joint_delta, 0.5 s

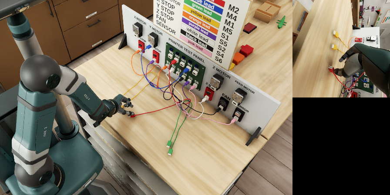R joints -101 20 143 -36 -56, -8 457 28, 41 53 -74, -79 61 0, 16, tips 14 25 124, 15 68 125, 7 43 74. Torso joints 612. Base. Camera 557 28 1009, -45 42 -78, 69 73 -1

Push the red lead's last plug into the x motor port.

R492508490502502499t503501501i500500500m500500499 B500500500
